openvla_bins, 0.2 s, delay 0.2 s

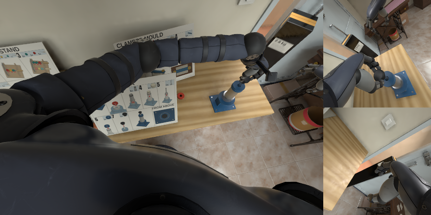R 628 -112 602, 22 13 97, -23 -96 18, 65, tips 15 7 124, 24 87 125, 6 87 126, -10 40 66, -21 39 60. L 363 -126 591, 0 38 93, -94 32 -13, 28, tips 15 -26 124, 23 -68 125, 5 -69 125, -10 -43 56, -22 -42 51. Base. Head 18 68. Camera 759, 0 -37 -93

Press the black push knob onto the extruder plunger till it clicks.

128 128 128 128 128 128 172 128 128 128 128 128 128 128 128 128 128 128 128 128 128 128 128 130 131 128 128 128 35 128 128 128 128 128 128 128 128 128 128 128 128 128 128 128 128 128 128 128 128
